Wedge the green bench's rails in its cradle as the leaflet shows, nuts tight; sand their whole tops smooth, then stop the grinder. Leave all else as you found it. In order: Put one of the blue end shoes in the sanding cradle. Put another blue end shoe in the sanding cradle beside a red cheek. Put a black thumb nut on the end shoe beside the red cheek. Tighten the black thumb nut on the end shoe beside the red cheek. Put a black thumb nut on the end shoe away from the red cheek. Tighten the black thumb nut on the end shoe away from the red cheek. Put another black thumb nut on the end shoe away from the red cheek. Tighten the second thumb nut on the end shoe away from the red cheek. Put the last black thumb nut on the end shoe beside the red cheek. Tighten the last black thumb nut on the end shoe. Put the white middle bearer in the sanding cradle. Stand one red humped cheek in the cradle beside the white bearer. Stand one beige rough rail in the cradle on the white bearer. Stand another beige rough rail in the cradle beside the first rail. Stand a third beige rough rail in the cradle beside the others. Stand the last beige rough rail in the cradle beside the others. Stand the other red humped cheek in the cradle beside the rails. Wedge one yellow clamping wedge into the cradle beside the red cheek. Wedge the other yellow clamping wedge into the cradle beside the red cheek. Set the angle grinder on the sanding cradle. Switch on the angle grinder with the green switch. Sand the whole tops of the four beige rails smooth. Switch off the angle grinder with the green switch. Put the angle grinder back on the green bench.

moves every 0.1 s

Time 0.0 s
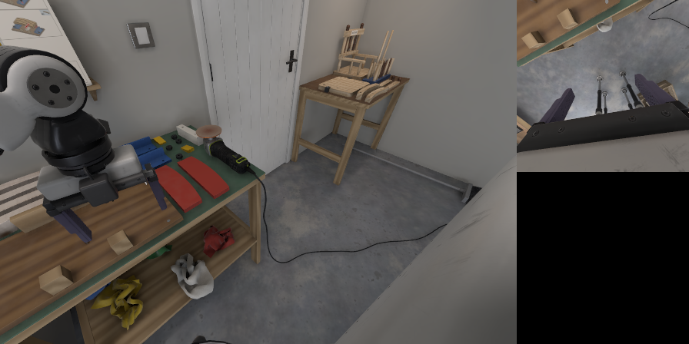C539 R440573308500600500584500554110e406544229 E466540

hold
E510502
E535507
E565513
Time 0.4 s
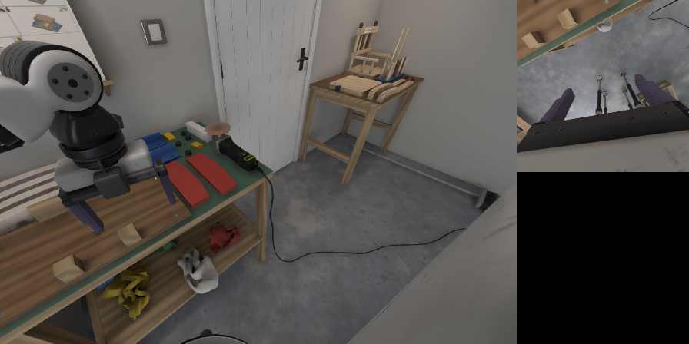C540 R446573312500600500588500548110e406543236 E471541

E586517
E587518
E566513
hold
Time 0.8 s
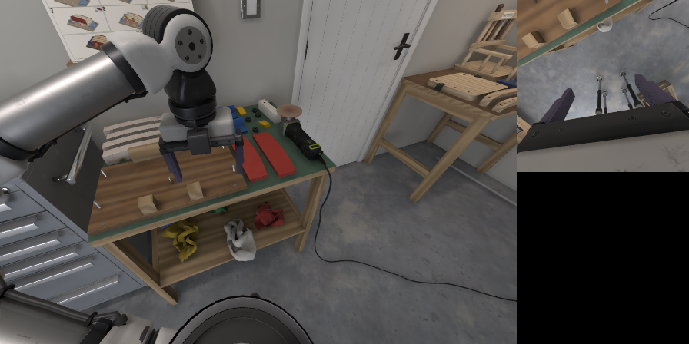C544 R476572325500600500599500516110e413542266 E490545

hold
hold
hold
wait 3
E490500
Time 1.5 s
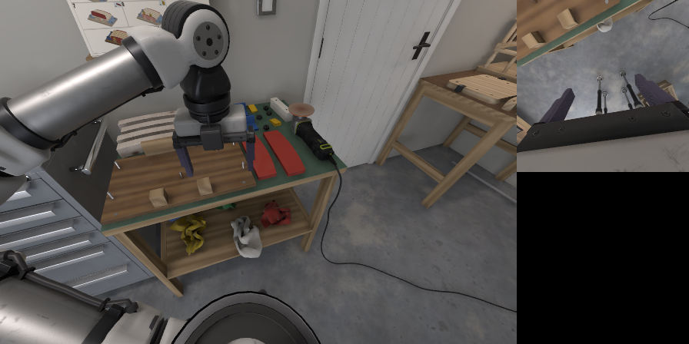C545 R479572326500600500599500513110e415542269 E492545

E465500
E433500
E408500
E401500
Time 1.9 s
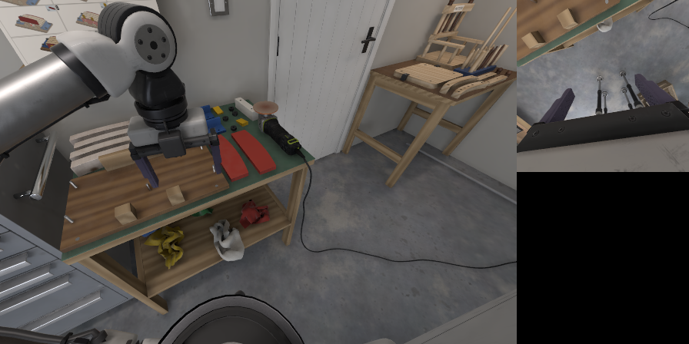C545 R459572320500600500594500535110e408542250 E479545

E416500
E447500
hold
hold
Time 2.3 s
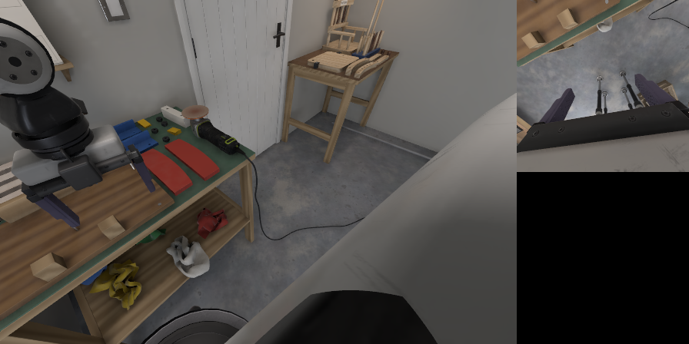C545 R435572305500600500580500560110e407542224 E463545

hold
hold
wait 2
E502500
E518500
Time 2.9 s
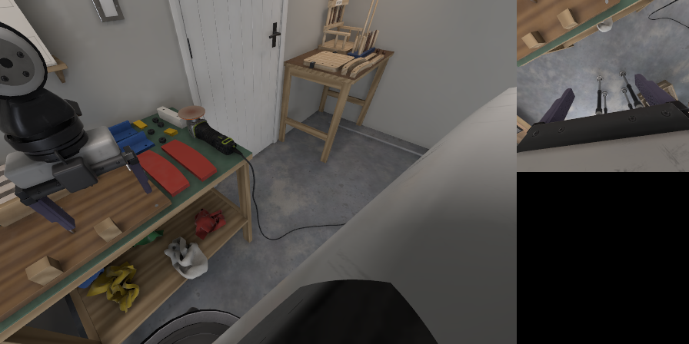C545 R435572305500600500580500560110e407542223 E462545

E547500
E581500
E611500
E632500
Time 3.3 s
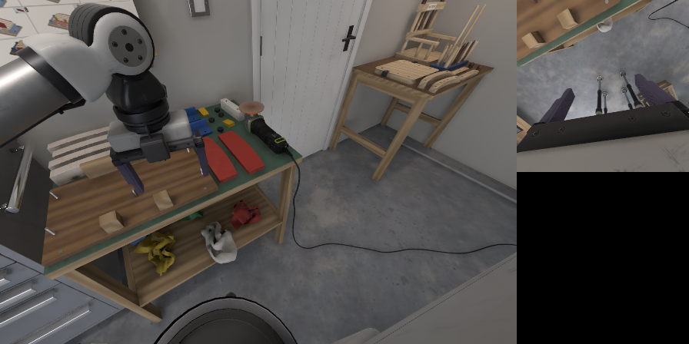C545 R458572319500600500593500536110e408542249 E478545

E641500
E636500
E617500
E587500
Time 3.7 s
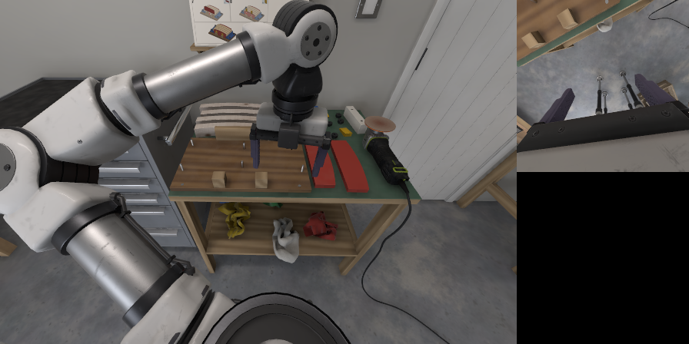C545 R517572326500600500596500473110e436542298 E515545

E551500
hold
hold
hold
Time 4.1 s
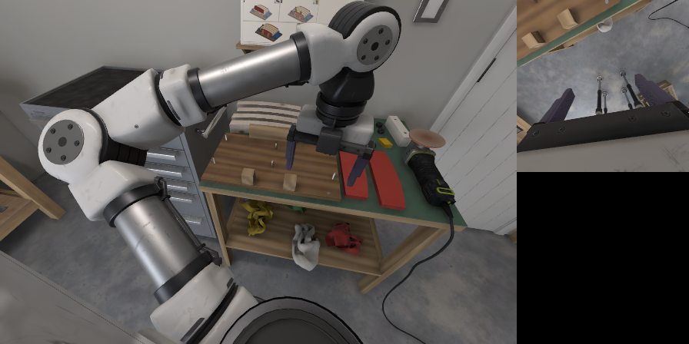C545 R529572322500600500592500462110e444542305 E522545

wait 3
R500499500
R500496500e500496500
R500489500e500489500
R500482500e500482500
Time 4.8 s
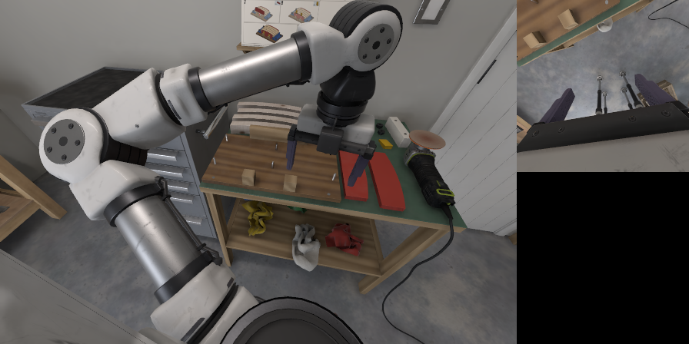C545 R529572322500600500592500462110e445541305 E522545

R500476500e501478500
R500475500e501478500
R500478500e500479500
R500479500e500479500
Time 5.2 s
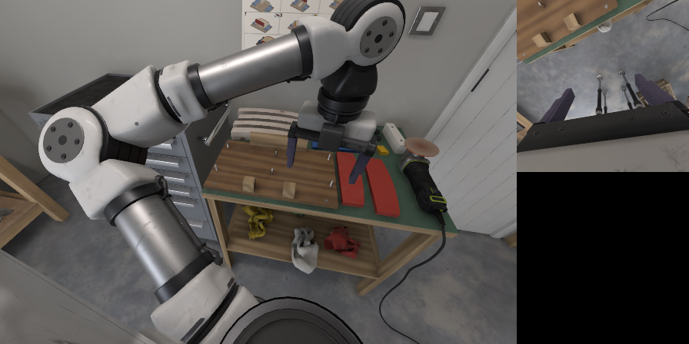C545 R529570322500600500592500461110e445541306 E522545

R500479500e500479500
R500480500e500480500
R500481500e500480500
R500481500e500480500
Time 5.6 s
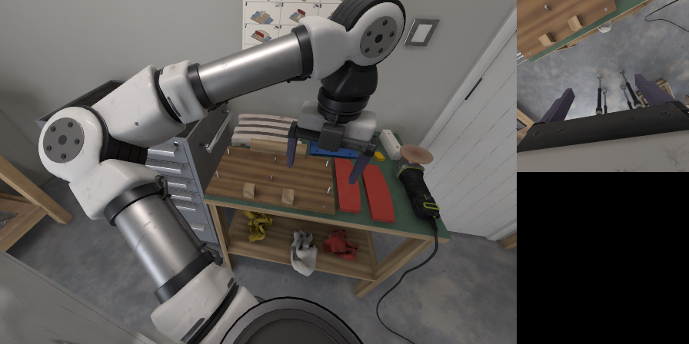C545 R529570322500600500592500462110e445541305 E522545

R500480500e500480500
R500480500e500480500
R500482500e499481500
R500488500e498484500
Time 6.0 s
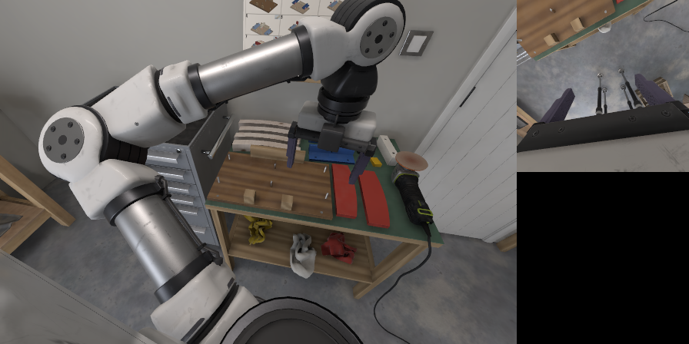C545 R529570322500600500592500462110e445541306 E522545

R500495500
hold
hold
hold
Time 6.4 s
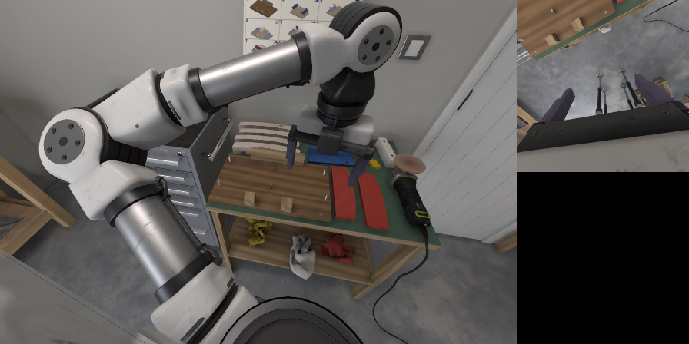C545 R529572322500600500592500462110e444542305 E522545

hold
B501499500
B503496502
B507492504
B510487505
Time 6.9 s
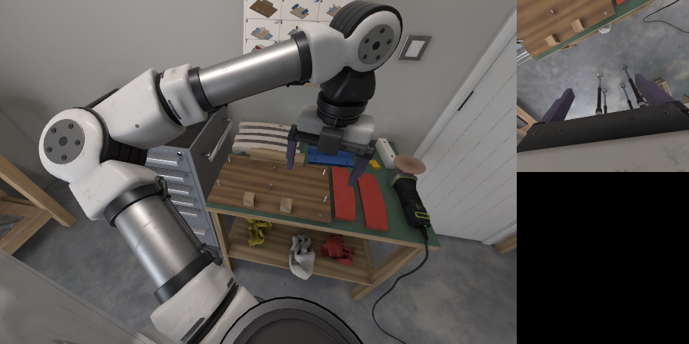C544 R529572322500600500592500462110e445542306 E522545

B514483506
B517479508
B520476511
B523472512
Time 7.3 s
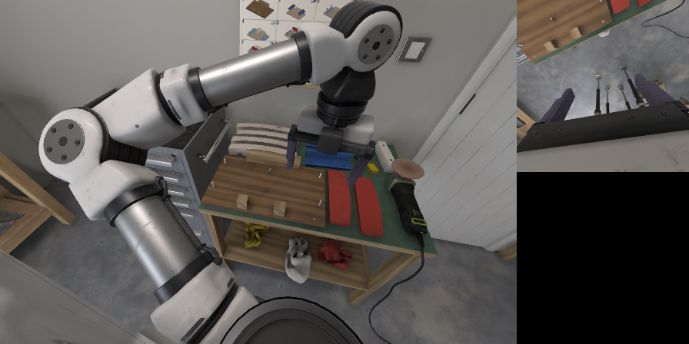C544 R529572322500600500592500462110e445542306 E522545

B526469513
B529466514
B531463515
B532461516
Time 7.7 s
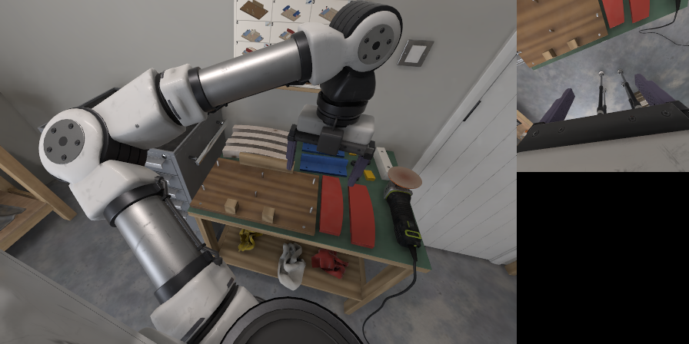C545 R529572322500600500592500462110e445542306 E522545

B534460517
B535459518
B536457518
B536457518
